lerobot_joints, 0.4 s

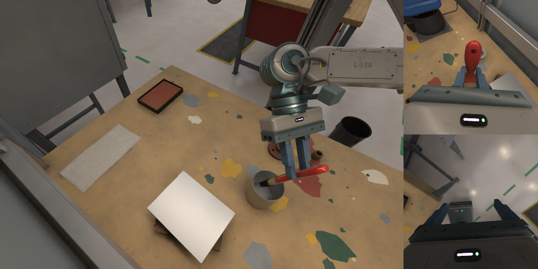R joints 48 0 68 0 -116 0, 725 -239 204, 0 0 -100, 0 -100 0, 110. L joints -3 71 100 24 -103 -78, 424 740 254, -10 73 -67, 99 14 0, 23. Torso joints 915. Camera 653 861 596, -12 -57 -81, -98 17 2
{"right_j1.pos": 48.1, "right_j2.pos": 0.1, "right_j3.pos": 67.7, "right_j4.pos": 0.1, "right_j5.pos": -115.6, "right_j6.pos": 0.0, "right_grip.pos": 100, "left_j1.pos": -2.8, "left_j2.pos": 70.9, "left_j3.pos": 100.2, "left_j4.pos": 24.1, "left_j5.pos": -103.1, "left_j6.pos": -78.3, "left_grip.pos": 21, "t1.pos": 915.1}

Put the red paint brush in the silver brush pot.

{"right_j1.pos": 48.1, "right_j2.pos": 0.1, "right_j3.pos": 67.7, "right_j4.pos": 0.1, "right_j5.pos": -115.6, "right_j6.pos": 0.0, "right_grip.pos": 100, "left_j1.pos": -3.0, "left_j2.pos": 63.8, "left_j3.pos": 95.6, "left_j4.pos": 20.4, "left_j5.pos": -98.4, "left_j6.pos": -80.2, "left_grip.pos": 0, "t1.pos": 915.1}
